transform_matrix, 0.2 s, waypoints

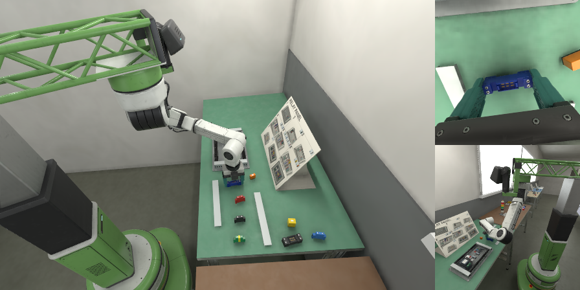R 599 -16 23, 0 0 -100, 96 -28 0, 73. Base. Camera 336 -599 877, 24 69 -68, 91 -40 -9
matrix: 0.278 0.961 0.000 0.599 0.961 -0.278 0.004 -0.016 0.004 -0.001 -1.000 0.023; gripper: 0.073
base: 0.000 0.000 0.000

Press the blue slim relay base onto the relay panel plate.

matrix: 0.289 0.957 -0.003 0.600 0.957 -0.289 0.006 -0.012 0.005 -0.004 -1.000 0.047; gripper: 0.063
